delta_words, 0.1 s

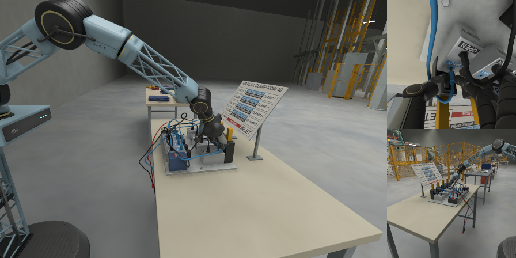R 140 344 796, 38 82 42, -65 -9 76, 6, tips 0 -15 175, 30 95 176, 0 14 177, -30 94 177. Base. Camera 1309, 2 32 95, 100 -5 0

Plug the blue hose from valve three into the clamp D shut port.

R left 1 down 5 tipaway 0 close 6t500529484i500500500m500454469r500501499
